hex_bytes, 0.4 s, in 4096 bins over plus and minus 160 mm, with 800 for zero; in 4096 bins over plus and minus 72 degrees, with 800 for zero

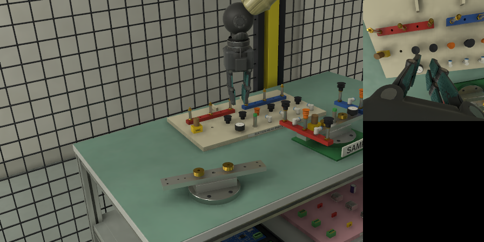R 140 461 1191, -1 100 1, 100 1 3, 24. Base. Camera 570, -3 41 91, 100 7 0

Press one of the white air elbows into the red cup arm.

88EBBB8D88038005C9C94800800800
